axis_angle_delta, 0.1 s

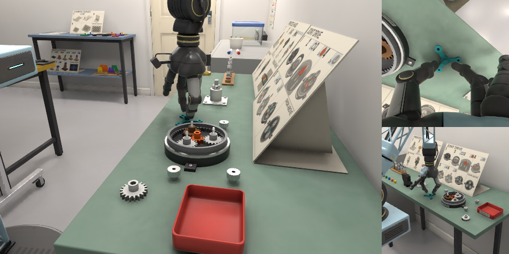R 609 216 46, -2 4 -100, -42 91 4, 28, tips 0 -27 176, 30 121 160, 0 24 178, -30 121 160. Camera 681 -533 313, -7 91 -40, 100 8 1

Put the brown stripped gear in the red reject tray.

position: 0.4 -1.9 2.2; rotation: -0.03 0.00 -1.00 11.5; gripper: 2.9; thumb: 0.0 0.0 0.0; index: 0.0 0.3 -0.3; middle: 0.0 0.1 0.0; ring: 0.0 0.3 -0.3
